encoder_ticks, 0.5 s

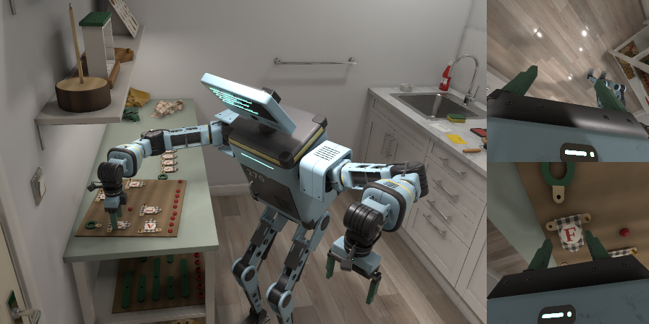R joints 111 38 -80 71 83 -94 75, 618 -294 46, -1 -1 -100, -67 -74 1, 63. L joints 17 114 12 85 114 -92 0, 428 579 214, 0 0 -100, 0 -100 0, 110. Torso joints 396. Base. Camera 1192 918 977, -64 -61 -47, -71 71 4
3305,2479,1142,2861,2987,974,2902,63,2240,3346,2182,3018,3340,1003,2053,110,396,0,0,2048

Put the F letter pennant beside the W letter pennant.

3285,2491,1123,2870,2984,1006,2906,63,2238,3345,2181,3019,3339,1005,2054,110,397,0,0,2048
